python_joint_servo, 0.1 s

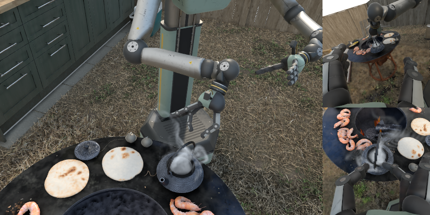R joints 38 37 -57 99 23 -107 164, 612 -330 190, 34 -62 -71, -85 -53 6, 29, tips 0 -24 145, 23 101 131, 0 22 146, -23 101 131. L joints 28 45 -35 97 -47 30 103, 535 59 274, 13 -98 -13, -92 -7 -39, 126, tips 0 76 145, 23 -74 147, 0 -74 147, -23 -74 147. Torso joints 742. Camera 1124 -741 850, -67 35 -66, 43 90 4
right.servo_j([0.668, 0.639, -0.991, 1.721, 0.404, -1.875, 2.865])
right.gripper.move(0.029)
right.move_thumb(0.000, -0.024, 0.145)
right.move_index(0.023, 0.101, 0.131)
right.move_middle(0.000, 0.022, 0.146)
right.move_ring(-0.023, 0.101, 0.131)
left.servo_j([0.485, 0.778, -0.619, 1.694, -0.828, 0.515, 1.806])
left.gripper.move(0.126)
left.move_thumb(0.000, 0.076, 0.145)
left.move_index(0.023, -0.074, 0.147)
left.move_middle(0.000, -0.074, 0.147)
left.move_ring(-0.023, -0.074, 0.147)
torso.move(0.742)

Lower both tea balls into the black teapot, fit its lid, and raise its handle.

right.servo_j([0.651, 0.630, -0.981, 1.674, 0.417, -1.824, 2.849])
right.gripper.move(0.031)
right.move_thumb(0.000, -0.023, 0.145)
right.move_index(0.023, 0.103, 0.130)
right.move_middle(0.000, 0.022, 0.147)
right.move_ring(-0.023, 0.103, 0.130)
